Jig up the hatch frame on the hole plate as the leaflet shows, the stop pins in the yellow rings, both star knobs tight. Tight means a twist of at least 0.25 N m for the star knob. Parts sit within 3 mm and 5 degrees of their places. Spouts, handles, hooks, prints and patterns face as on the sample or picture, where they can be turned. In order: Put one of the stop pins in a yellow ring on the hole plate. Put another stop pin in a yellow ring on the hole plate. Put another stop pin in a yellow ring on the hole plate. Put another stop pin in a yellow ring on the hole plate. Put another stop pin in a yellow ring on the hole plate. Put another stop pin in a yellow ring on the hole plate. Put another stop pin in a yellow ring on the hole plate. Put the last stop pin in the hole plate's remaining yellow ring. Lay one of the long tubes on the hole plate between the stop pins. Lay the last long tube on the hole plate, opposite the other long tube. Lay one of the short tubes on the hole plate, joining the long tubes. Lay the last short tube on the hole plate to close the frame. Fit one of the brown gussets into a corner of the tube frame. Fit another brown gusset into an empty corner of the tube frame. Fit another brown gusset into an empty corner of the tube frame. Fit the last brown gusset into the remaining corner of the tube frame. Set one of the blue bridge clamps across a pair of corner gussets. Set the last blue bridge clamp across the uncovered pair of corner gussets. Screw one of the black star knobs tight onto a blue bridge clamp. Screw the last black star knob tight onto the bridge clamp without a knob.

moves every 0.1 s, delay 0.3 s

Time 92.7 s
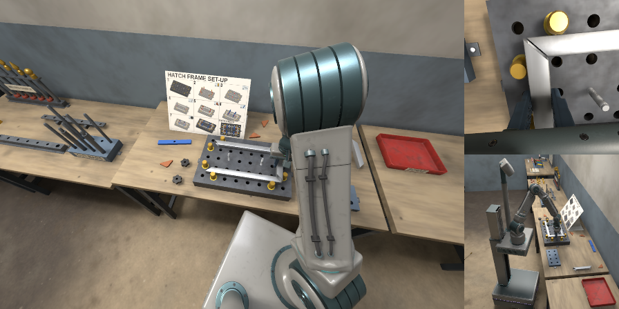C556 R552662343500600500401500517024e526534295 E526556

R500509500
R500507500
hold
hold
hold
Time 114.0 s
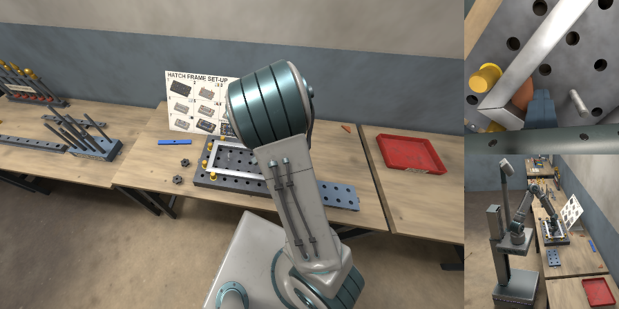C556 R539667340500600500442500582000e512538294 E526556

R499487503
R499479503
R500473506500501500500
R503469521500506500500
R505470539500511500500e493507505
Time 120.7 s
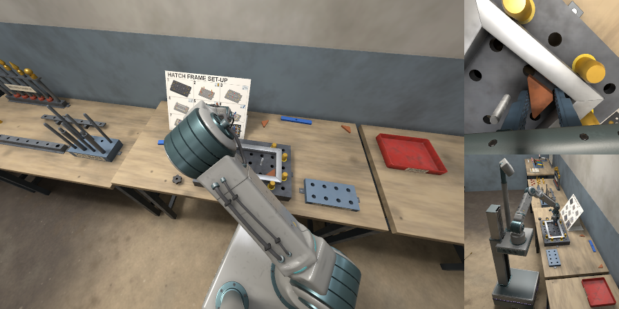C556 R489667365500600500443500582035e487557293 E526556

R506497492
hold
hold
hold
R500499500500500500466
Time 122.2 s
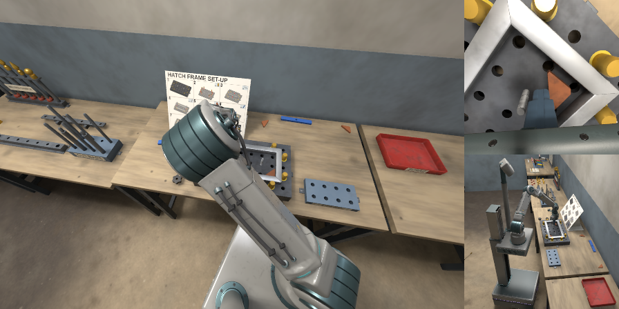C556 R493666360500600501443499582000e488553290 E526556

R492500510
R495500508
R498500504
hold
hold
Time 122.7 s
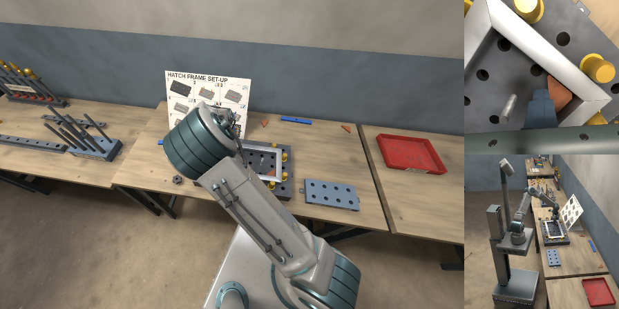C556 R490667364500600500443500582000e487557292 E526556

R500500500
R500497499
R501491498
R505484500500499500500
R510478504500498500500
R522477514500496500500
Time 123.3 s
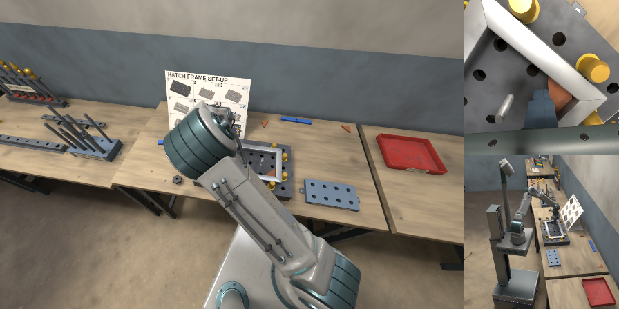C556 R490666364500600500442500582000e488556292 E526556

R536480525500493500500e518496517
R547487534500491500500e522503527
R550494539500491500500e525508533
R550499542500492500500e527514537
R549503543500493500500e528519539
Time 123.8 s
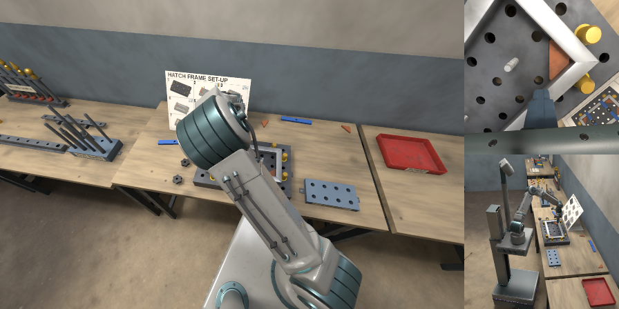C556 R504656373500600500435500576000e495553297 E526556

R547507545500493500540e529525540
R545509547500492500540
R542512548500492500540
R540514549501492500534
R537517549501492500500
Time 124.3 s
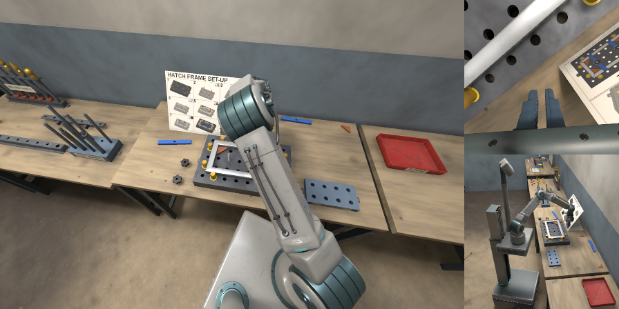C556 R529658397500600500425500566039e511564318 E526556

R534521547501492500500
R527523540501493500500
R517523527501495500500
R508518515
R502509506
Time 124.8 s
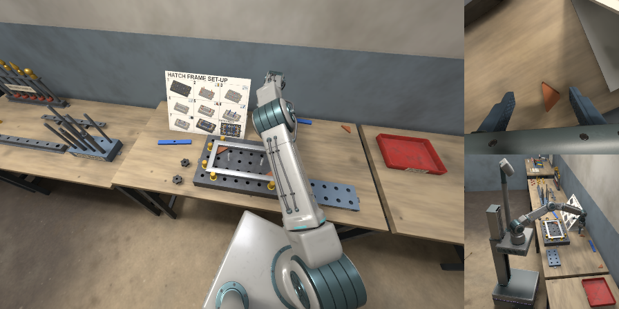C556 R548668420500600500416500555073e533589336 E526556

R499502502
R498499500500499500500
hold
R501500500500500500500
hold
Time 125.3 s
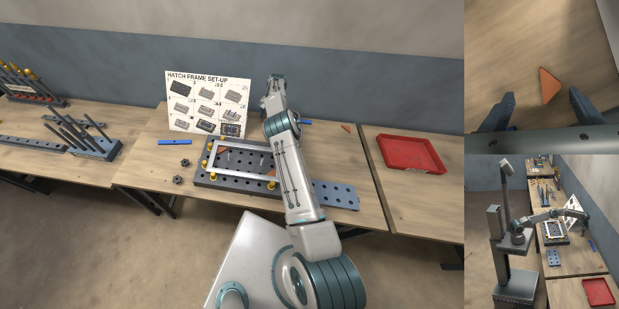C556 R549672424500600500415500552073e538597338 E526556

R501501500
R500510500
R500519500
R500520499500499500500
R500515499
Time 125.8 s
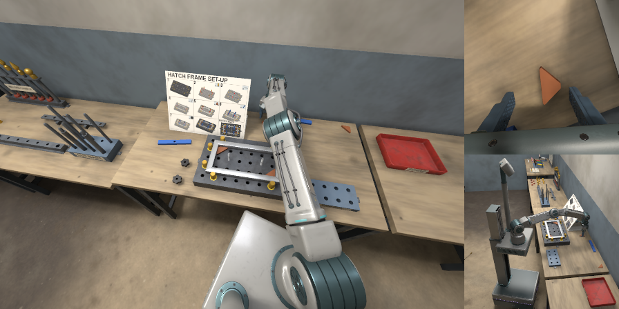C556 R550674424500600500415500552073e538598338 E526556

R500508500
hold
R500500500
R500499499500500500460
R500499500500500500460
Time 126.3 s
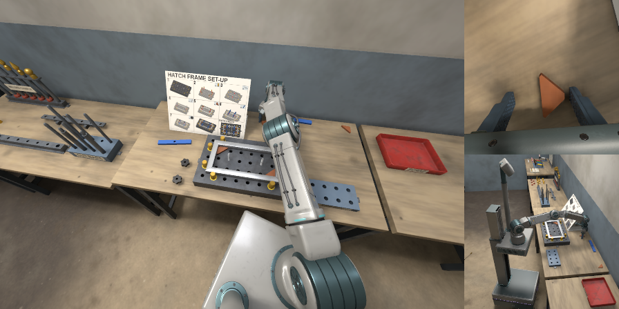C556 R550680424500600500414500552073e539602339 E526556

R500500500500500500460
R500500500500500500467
hold
hold
hold
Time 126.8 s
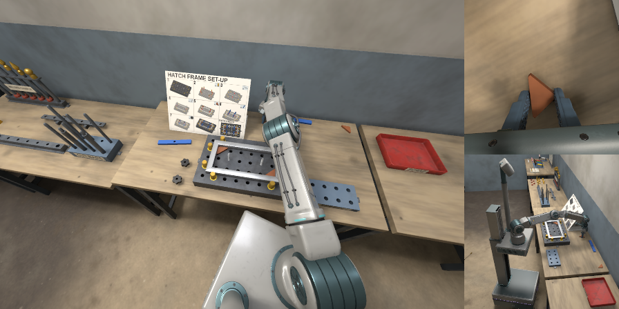C556 R550680424500600500414500552030e539602339 E526556

hold
R496489492500497500500
R491478483500493500500e473462490
R482468470500487500500
R474467458500481500500
R468468450500478500500
R466470446499478500500
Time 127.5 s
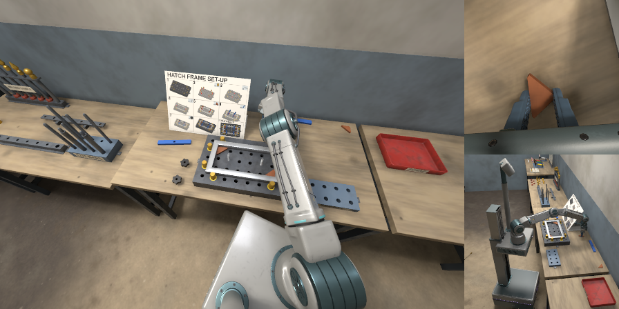C556 R546673418500600501410500543030e529588335 E526556

R464474446499480500500
R463477447499481500500e476454458
R460479448499481499500
R458480449499481499500
R456483450499481500500
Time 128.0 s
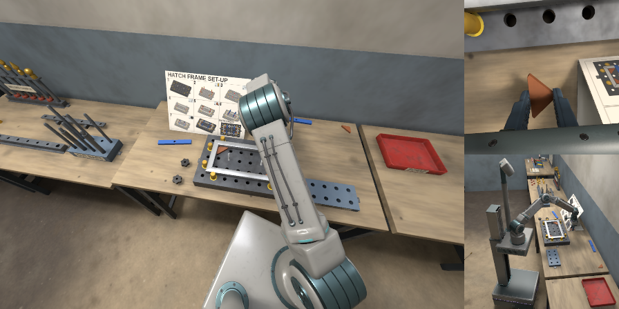C556 R528659391499600501400499507030e514557315 E526556

R455486451500480500500
R452490452500479500500e489477461
R451495453499478500500e489483465
R453504457499477500500e489490473
R457514463500477500500
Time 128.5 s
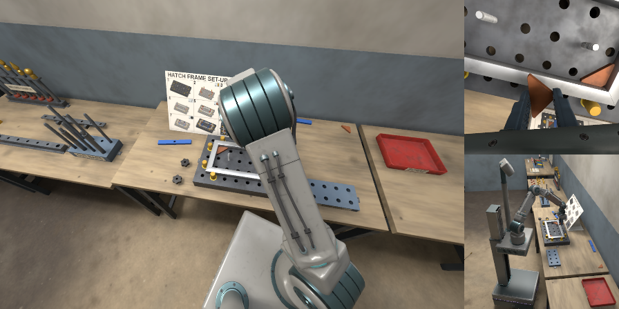C556 R507651368500600501403500475030e507540293 E526556

R470521475500484500500
R484523487500492500500
R495515495
R499505499
hold
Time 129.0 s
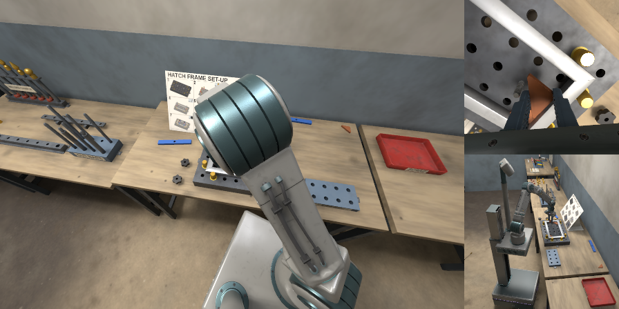C556 R487656349500600501418501443030e502539285 E526556

hold
hold
hold
R500506501499499500500
R500512502
R500516501
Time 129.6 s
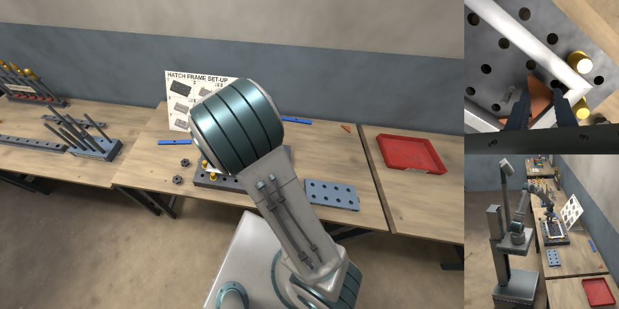C556 R486659349500600501418500443030e501540286 E526556

R500516500
R501513500
R500509500
R500504500
hold
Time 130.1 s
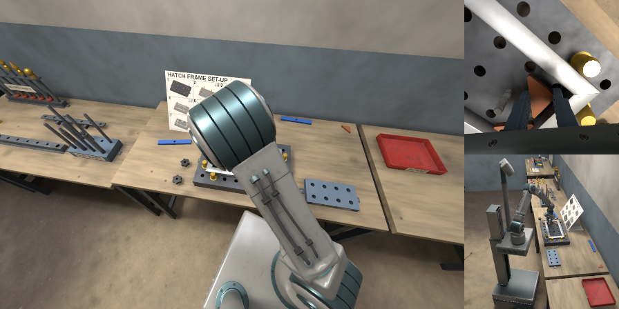C556 R486666349500600500419500442030e499544290 E526556

R501500500499500500500
hold
R500500500
R500500499500500500510
R500500499500500500504
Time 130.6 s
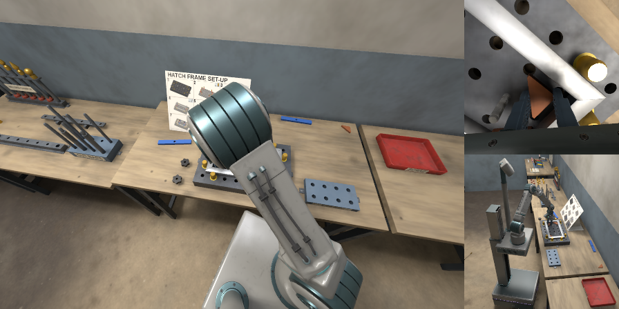C556 R486668349500600499419499442030e499544291 E526556

hold
hold
R500499500
R500492500
R501486501
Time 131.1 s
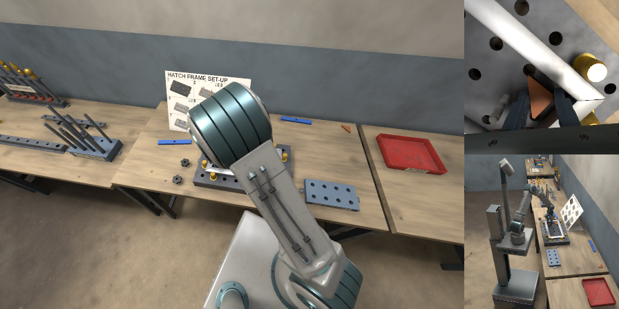C556 R486668349500600499419499442034e499544291 E526556

R505488503
R508494505
R507499505
hold
hold
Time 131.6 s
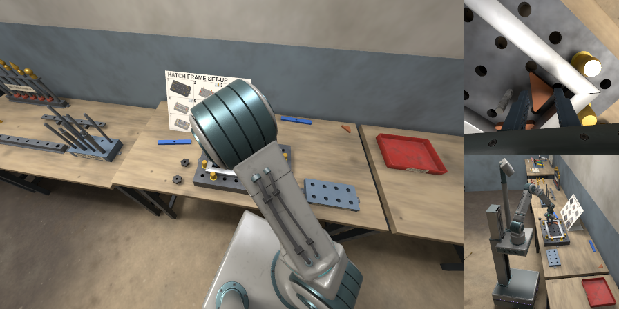C556 R488663350500600499419499442034e501542290 E526556

R500500500500500500467
hold
hold
hold
R502500500
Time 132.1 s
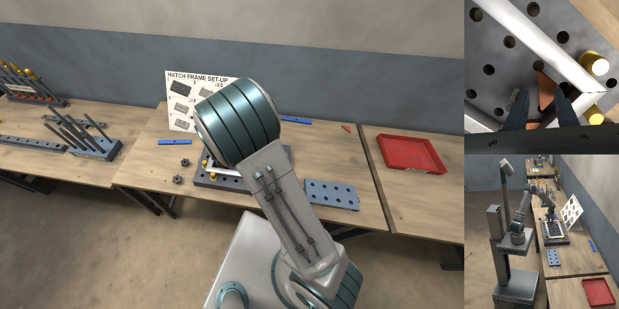C556 R488663351500600499419499442000e502542290 E526556

R508502504501500500500
R513504507502501500500e501502504
R510508506
R502511501
R495508497
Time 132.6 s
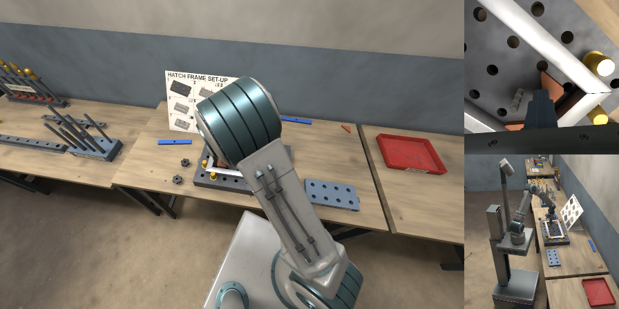C556 R491664352500600500418500442000e502542291 E526556

R490503493
R488500491
R489500492
hold
hold
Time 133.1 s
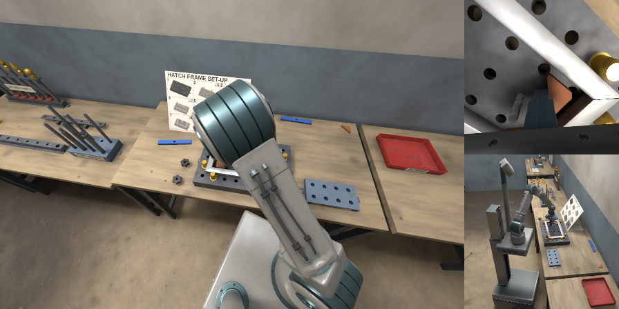C556 R489667351500600501418500443000e500544291 E526556

R500499500
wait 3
R501494500
R502488501
R502481501
R501476500
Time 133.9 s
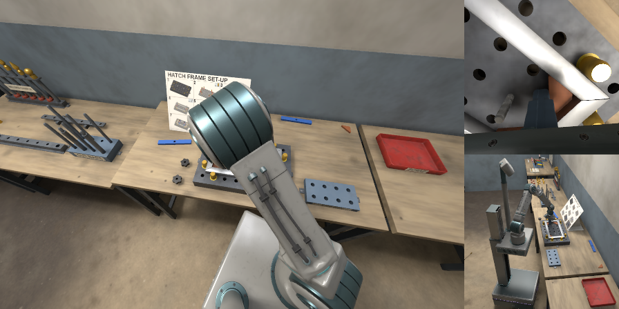C556 R487666350500600501418500443000e500543290 E526556

R500465500
R501457500e511483481
R501462500e509486484
R500474500e507491490
R500488500e504496495
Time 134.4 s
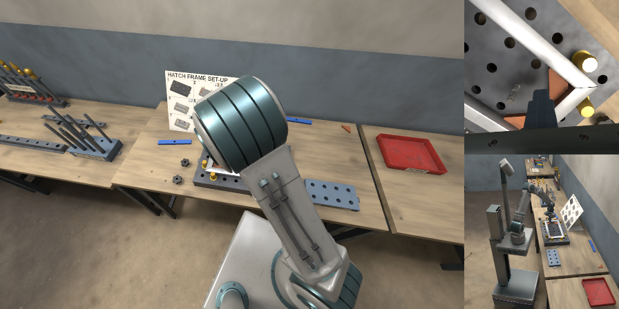C556 R488651350500600501418500443000e504536283 E526556

R500496500e501499499
Re499500500
hold
hold
B501500502
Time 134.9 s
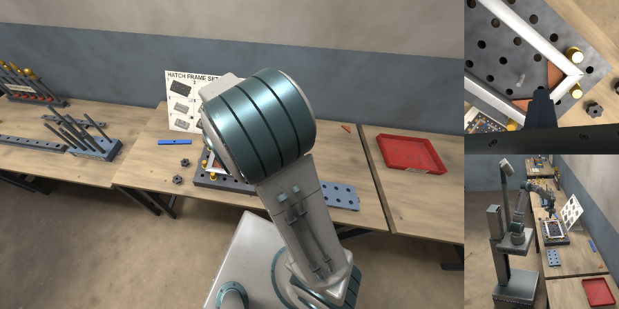C556 R488644350500600501418500443000e506534280 E526556

B505500511
B513500527
B523501546
R499500500 B530502559
B534502565
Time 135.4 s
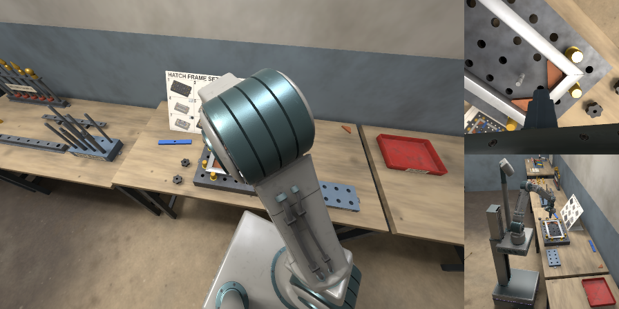C556 R488644350500600501418500443000e506534281 E526556

B533502561
B528501553
B520501539
B511500521
R501500500
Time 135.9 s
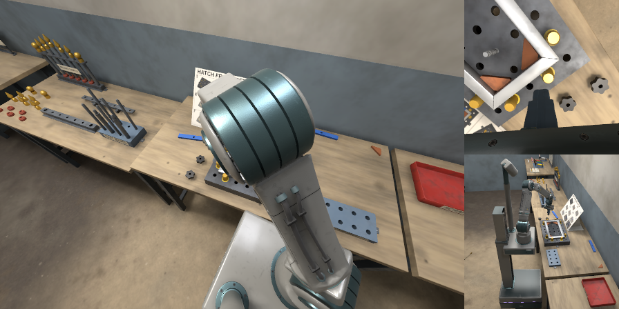C556 R487644350500600501418500443000e506534280 E526556

hold
hold
hold
hold
R514497500501501500500
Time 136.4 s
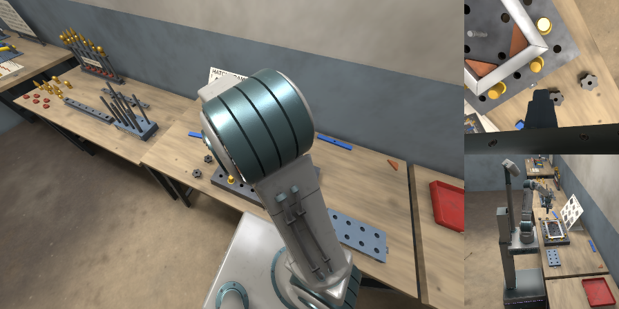C556 R488644350500600501418500443000e506534280 E526556

R529495501501502500500
R548497502502503501500
R560501502503504501500
R567503502504504501500
R568504502504504501500e526492503
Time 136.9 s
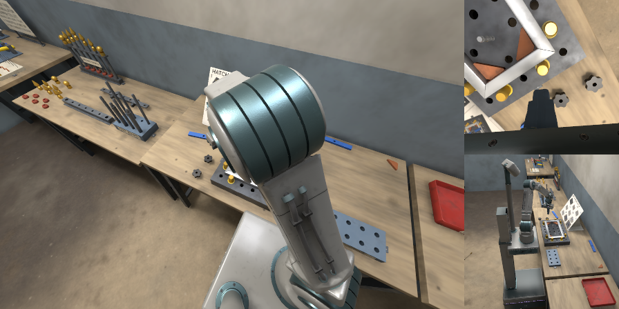C556 R499643350500600502417501445000e512531280 E526556

R568505502503504501500
R567506502503504501500
R568506502503504500500
R568506502503504500500
R567507502502503501500
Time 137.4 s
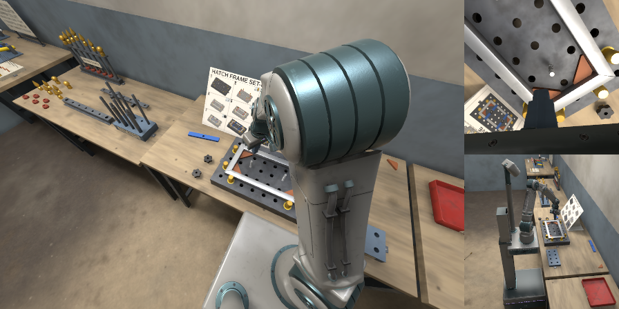C556 R531645352498600508413502450000e527527282 E526556

R567507503502503501500e527504517
R567507503502503501500e526506518
R567507502503503500540
R568508502503503500540
R568508502503503501540
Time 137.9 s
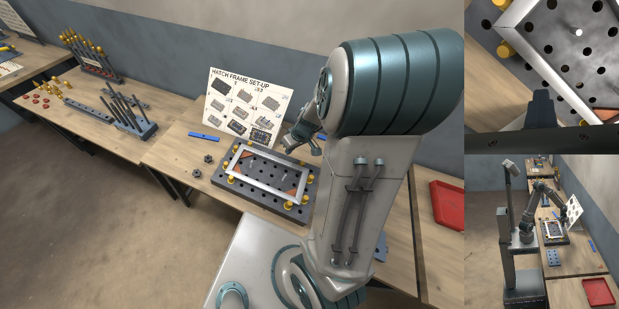C556 R570649353497599513410503456000e542528291 E526556

R567508502502503501514
R567508502502504501500e536517519
R567509502502504501500e537519518
R568509503503503501500e540521516
R568509503503503500500
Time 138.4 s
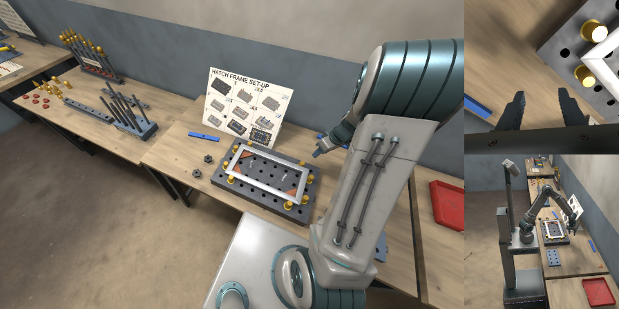C556 R602653354496598517408503461045e561535300 E526556

R567509502503503500500
R566510502503503501500
R568510502503504501500
R568510503503504501500e544536506
R567510503503504501500e544540504
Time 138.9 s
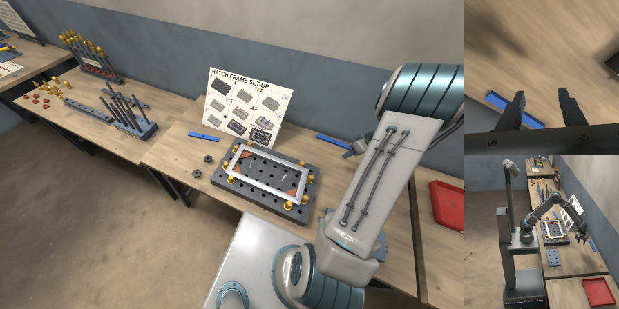C556 R637658355495598522406503466045e583547307 E526556

R567511503503504501500e546544500
R567512502504504502500e548549495
R565513503504504502500
R561514503504504501500
R548513503503504501500
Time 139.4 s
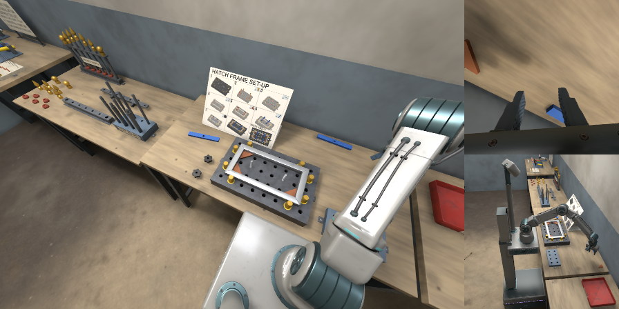C556 R672663356494596526404501473045e607569307 E526556

R534512502
R517507502
R506503501
hold
hold
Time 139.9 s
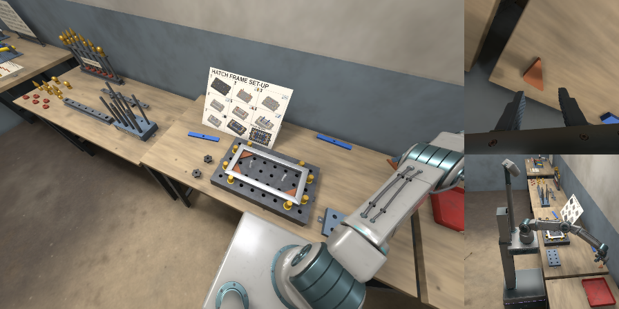C556 R698671357492595531402499478045e625596300 E526556

R501511500
R501521498501500500500
R501523498
R501515499
R500507501
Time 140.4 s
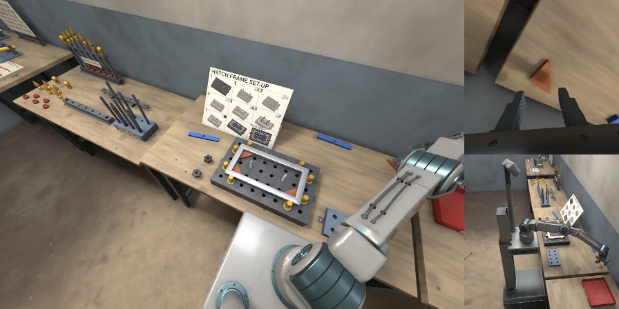C556 R698673357493595531402500478045e626599300 E526556

hold
R500500500
R500500500500500500460
R500500500500500500460
R500500500500500500460
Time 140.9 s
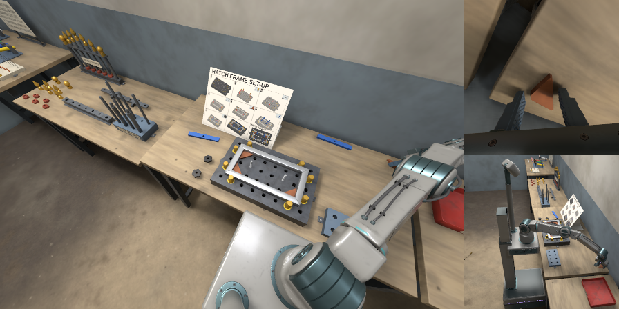C556 R698679356493594532402500478045e626601300 E526556

R500500500500500500490
R500500500500500500490
R500500500500500500490
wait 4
R492492498
R482486495
R469489493
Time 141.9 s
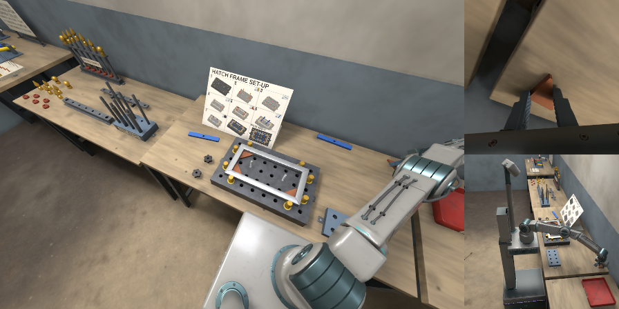C556 R698679356493594532402500478030e626602300 E526556

R463500490
R471508493e483474509
R485510496
R495508498
R499503499499500500516
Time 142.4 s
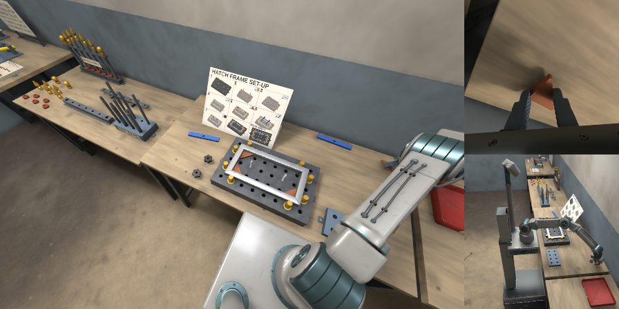C556 R684677353493594532402500478030e617581304 E526556

R500500499
R500500500500500500500
hold
hold
R500500500
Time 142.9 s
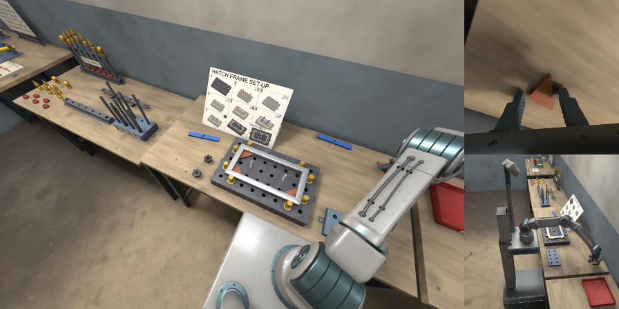C556 R684679353493595531402500478046e616581305 E526556

hold
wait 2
R500489500492500498500
R500479500483500496500
R500480502478500495500
R500490501478500495500
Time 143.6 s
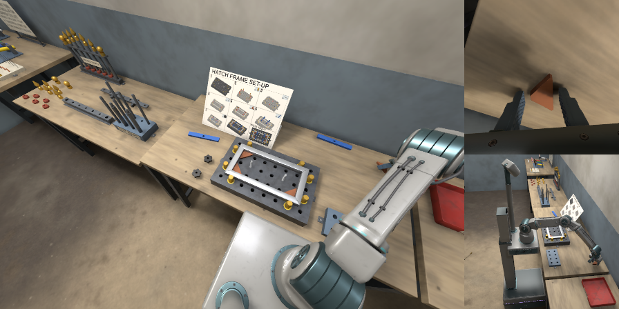C556 R684678352494596528402500479046e615581306 E526556

R501497500485500497500
hold
R500499499
hold
R499502500
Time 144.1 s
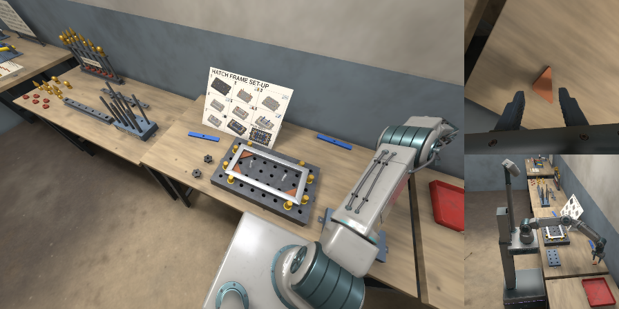C556 R684672353500600500402500478046e609587314 E526556

R499511500
R500519499
R500519499
R500514499
R500507500
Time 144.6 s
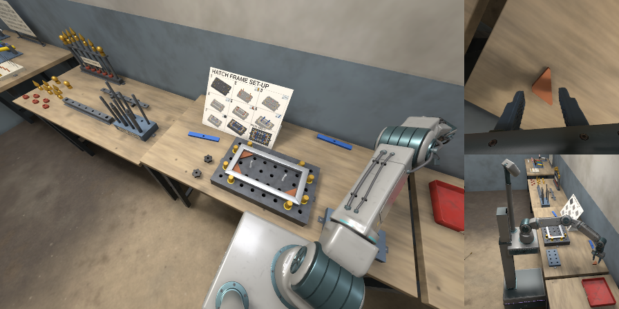C556 R684675353500600500402500478046e610588314 E526556

hold
hold
R500499500500500500460
R500499500500500500460
R500500500500500500470
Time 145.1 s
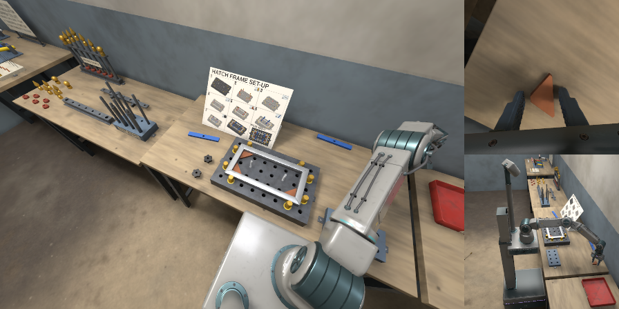C556 R684680352500600500402500478046e610591314 E526556

hold
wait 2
R490490498
R479481496500499500500
R461473494e464453509
R447475491500498500500e454447508
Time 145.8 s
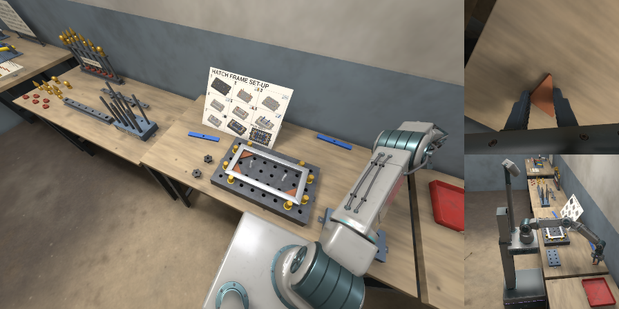C556 R682679352500600500402500478030e609588315 E526556

R438477490500498500500
R436479489499498500500
R435482488499498501500
R434484489
R434486489500499501500e454464488
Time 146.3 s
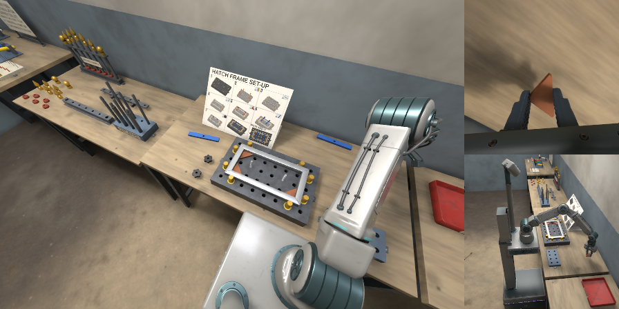C556 R656667348501600501403501475030e587562317 E526556

R435487489500498500500
R435488488499498500500
R434488488
R434490489499499500500
R434492489500498500500e461478476
